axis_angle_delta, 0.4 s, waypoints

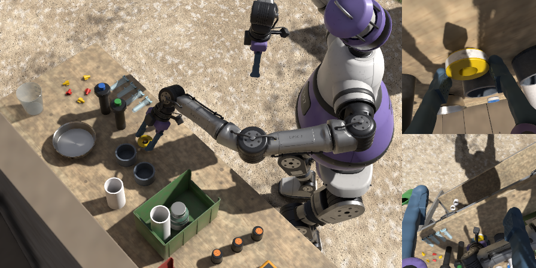R 375 33 315, 0 0 -100, 0 100 0, 100. L 731 186 40, 43 31 -85, -57 82 1, 51. Camera 549 1290 1741, -1 -56 -83, -100 -4 4

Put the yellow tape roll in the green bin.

right position: 0.0 0.0 0.0
left position: -7.3 8.9 9.4; rotation: -0.41 0.54 0.73 5.5; gripper: 4.8
